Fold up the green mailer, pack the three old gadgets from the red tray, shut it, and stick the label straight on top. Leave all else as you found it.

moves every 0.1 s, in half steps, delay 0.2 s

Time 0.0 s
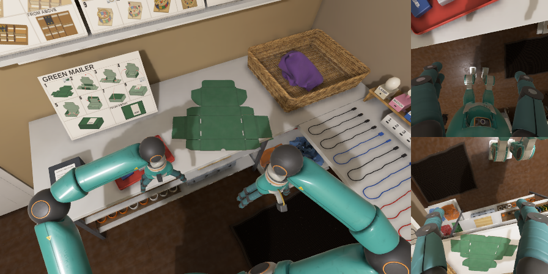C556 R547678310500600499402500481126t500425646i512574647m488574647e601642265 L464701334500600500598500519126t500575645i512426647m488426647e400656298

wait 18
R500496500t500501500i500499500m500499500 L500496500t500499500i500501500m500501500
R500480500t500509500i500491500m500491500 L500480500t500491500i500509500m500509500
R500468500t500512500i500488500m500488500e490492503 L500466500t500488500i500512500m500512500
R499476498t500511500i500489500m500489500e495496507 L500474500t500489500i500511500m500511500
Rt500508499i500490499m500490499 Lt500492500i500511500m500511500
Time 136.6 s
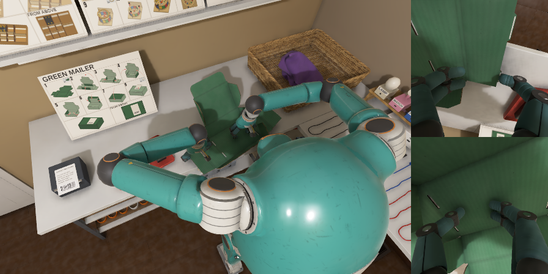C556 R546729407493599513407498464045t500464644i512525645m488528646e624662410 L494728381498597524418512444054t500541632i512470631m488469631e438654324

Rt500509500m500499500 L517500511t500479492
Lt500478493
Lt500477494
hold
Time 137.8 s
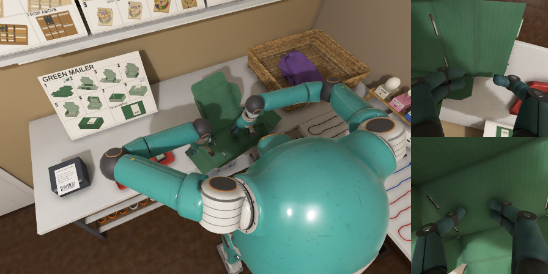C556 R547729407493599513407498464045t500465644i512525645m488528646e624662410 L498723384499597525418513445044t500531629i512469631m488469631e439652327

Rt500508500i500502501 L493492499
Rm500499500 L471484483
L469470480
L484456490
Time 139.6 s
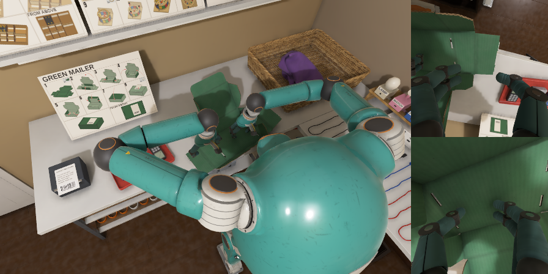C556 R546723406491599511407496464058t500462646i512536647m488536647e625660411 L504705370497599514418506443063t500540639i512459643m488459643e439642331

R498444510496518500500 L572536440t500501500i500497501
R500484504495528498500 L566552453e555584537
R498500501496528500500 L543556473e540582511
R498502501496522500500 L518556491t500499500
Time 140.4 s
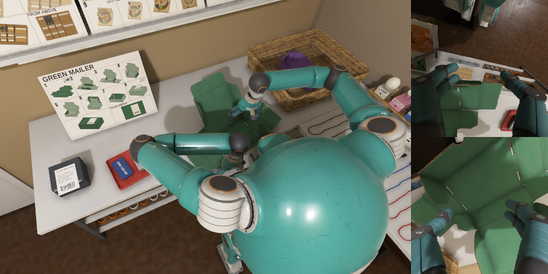C556 R546704408493599510401494488093t500444645i512554646m488554646e624650413 L526719352496600505419500441075t500547646i512455646m488455647e455663344

R499500503496528500500 L489504514
R501502502497522499500 L492502511
R501502502498520501500 L494502510
R499500503498520501500 L494502510
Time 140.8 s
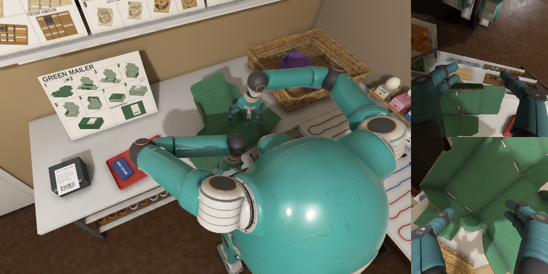C556 R546703408495599509401494509093t500444645i512554646m488554646e623651413 L525724354496600505419500441075t500547646i512455646m488455647e454664342

R499500503497526499500 L488502511
R499498503496532500500 L481502512
R499500503496534500500 L479502511
R499500503496532500500 L479502511
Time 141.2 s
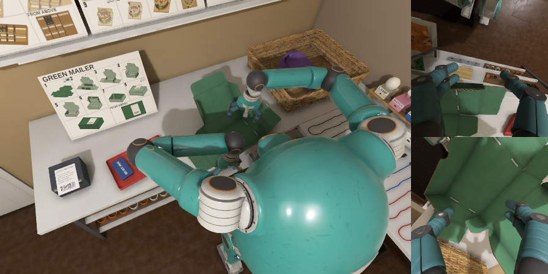C556 R546703409496600509404494526093t500444645i512554646m488554646e622652413 L523724357496600505419500441075t500547646i512455646m488455647e452662341

R499500503496528500500 L482502509
R499500503497522499500 L488502506
R499500503497518499500 L489502506
R499498503497520499500 L488500506
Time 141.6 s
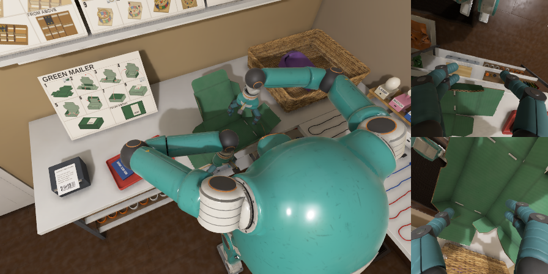C556 R545702409498600506413495548093t500444645i512554646m488554646e621653413 L519724359496600506419500441075t500547646i512455646m488455647e449660339

R500498504497526499500 L484500508
R500500504497530499500 L483500511
R500500504497528499500 L485502510
R499500503498522501500e500496500 L488502506
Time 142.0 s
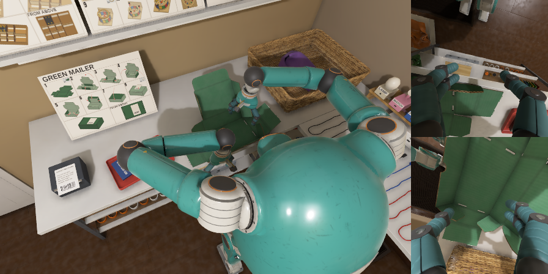C556 R545702410499600505422496562093t500444645i512554646m488554646e620653413 L516724361496600506419500442075t500547646i512455646m488455647e447659337

R499500503498520501500 L488500506
R499498503497520499500 L488500506
R499500503496526500500 L484502508
R498498505496530500500 L483500507
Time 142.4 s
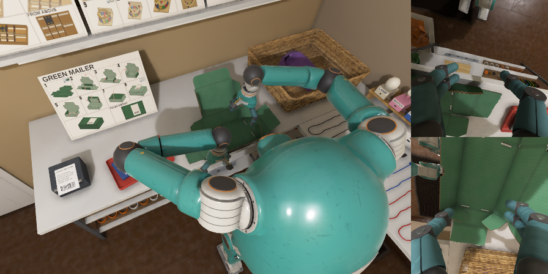C556 R545701411500600503437497577093t500444645i512554646m488554646e619653413 L512724363496600506419500441075t500547646i512455646m488455647e445657334

R498498505496534500500 L499488485
R500500504496532500500 L513478464
R501500502498520501500 L512482471
R501500502500506500500 L505494488
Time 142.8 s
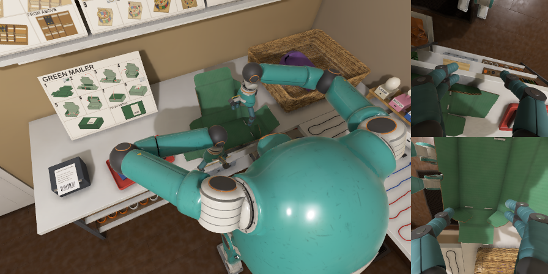C556 R545701412500600500454500589093t500444645i512554646m488554646e619654413 L510723362496600505419500441075t500547646i512455646m488455647e443655333

hold
L500502500
hold
hold
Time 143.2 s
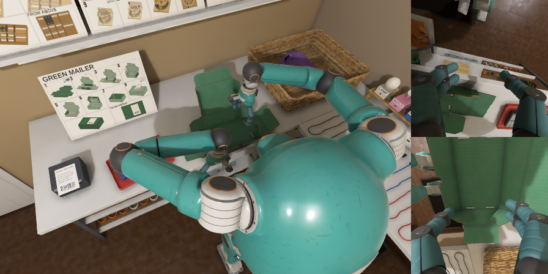C556 R545701412500600499461500592093t500444645i512554646m488554646e619655412 L512721358496600506419500441075t500547646i512455646m488455647e444655333

R499500498 L502500499
R498498496 L502498499
hold
hold
hold
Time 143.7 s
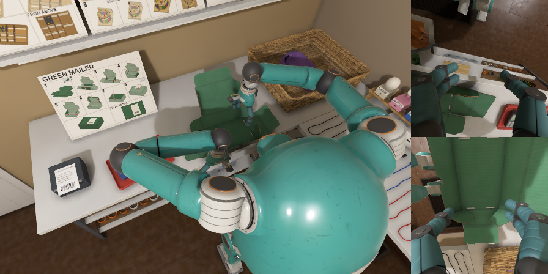C556 R545701412500600500461500592093t500444645i512554646m488554646e619655412 L512721358496600505419500441075t500547646i512455646m488455647e444655334

R511500503502484504500t500504500i500499500m500499500 L500456500t500494494i500509491m500508491
R521500505504470507500t500509501i500495501m500495501 L501416506500502500500t500490489i500512486m500512486
R525498505505464509500t500504500i500496500m500496500 L511418530503506501500t500488485i500512486m500512486
R524500503505464509500t500504500i500496500m500496500 L522448556503510501500t500490493i500500501m500500501
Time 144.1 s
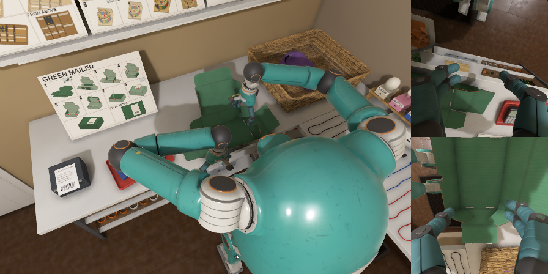C556 R546701412498600500454499589091t500446645i512554646m488554646e620654412 L512714359496600506419500442065t500543643i512461642m488460642e443653334

R522500504505464509500t500510500i500492500m500492500 L530478579504514500500t500492499i500503501m500503501
R522498504503464510500t500499500i500499500m500499500 L532502592507516501500t500503502i500502497m500502497
R522498504503464510500t500501500i500497500m500496500 L534510595507516501500t500504498i500502493m500502493
R523498506504464507500t500494500i500503500m500503500 L536510596509516500500t500501495i500501495m500501495
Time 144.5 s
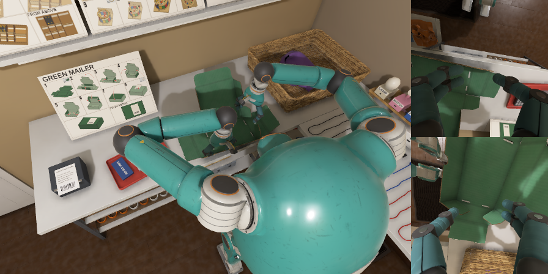C556 R551700413491600502432492573075t500455646i512547647m488547647e629654412 L517704372496600509414502449046t500530634i512467637m488467637e447646342

R523498506504464507500 L536512596509516500500t500494497i500502500m500502500
R522500504505464509500 L532518592509516500500t500499498i500500499m500500499
R522500504505464509500m500501500 L525542570506514499500t500499500i500503499m500503499
R522498504505464509500 L518572547504510500500t500502499i500499499m500499499e528532515
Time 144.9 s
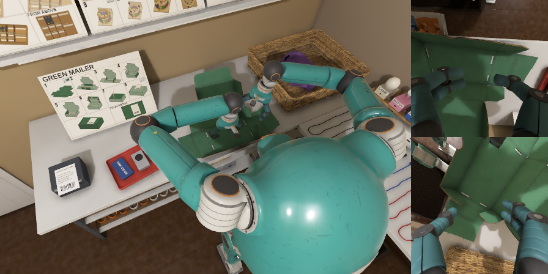C556 R556700414484599501415486551082t500450646i512549647m488549647e638654411 L524707394497599515409504460043t500531630i512470631m488470631e457647352

R522500504504466507500 L507592523i500499500
R523500506504464507500 L503594505
R523498506505464509500 L499568498
R522498504505464509500 L499540498502500499500
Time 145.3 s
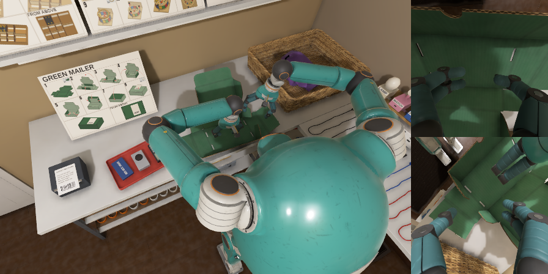C556 R561700415478598499406479526083t500450646i512549647m488549647e647653409 L527723403498599517406504465045t500532629i512470630m488470630e464654356

R522498504503464510500 L502528499
R523500506503464510500 L502528499
R525500505504464507500 L499528498
R522498504504464507500 L499526498
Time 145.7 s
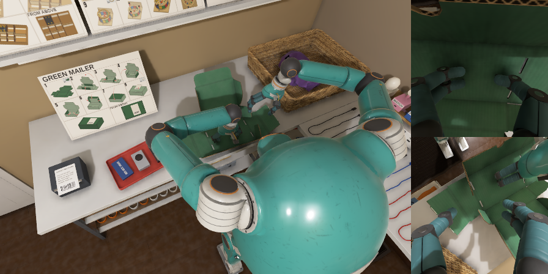C556 R565699416472596494404472499083t500450646i512549647m488549647e654652406 L528732403498598518406505465046t500532629i512470630m488469630e466660355

R522500507504464507500 L499526498i500499502
R525504509503468510500e528492485 Lt500499503
R549514520499480521500 L498524496i500498504
R572526530492492529500 Lt500499504i500498505
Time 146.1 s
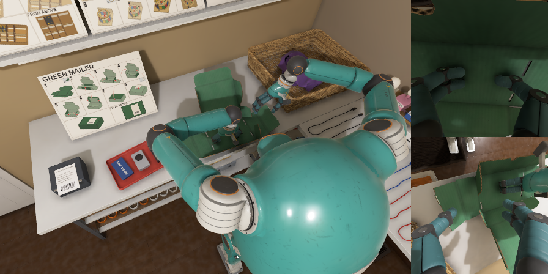C556 R570699416469594488410467472083t500450646i512549647m488549647e660652403 L528733403498598518406505465046t500533627i512470628m488469630e466661355

R583532534488500533500
R577532532490500532500 Lt500499505i500498506
R544538520496500518500
R508544507 Lt500498505i500497506
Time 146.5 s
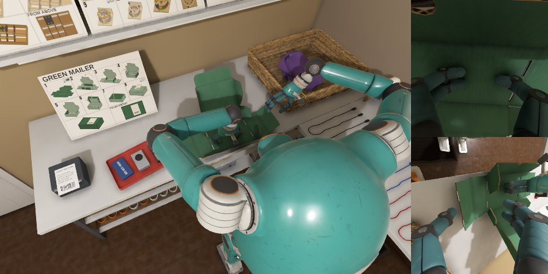C556 R585705422450584480421446471083t500450646i512549647m488549647e674652393 L528733403498598518406504465046t500533627i512470628m488469630e467661355

R489546501501500497500 Lt500498505
R490546498 Li500496506
R493546499501500497500
R491544500
